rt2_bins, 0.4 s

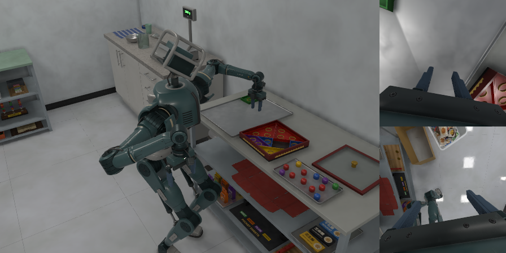R 298 -405 217, 0 -1 -100, -32 -95 1, 110. L 279 538 74, 1 0 -100, 94 -35 1, 45. Base. Camera 900 -1314 1118, -44 73 -52, 87 49 -5

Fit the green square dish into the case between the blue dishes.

0 128 128 128 128 128 128 0 90 191 126 128 128 119 150 128 128 128
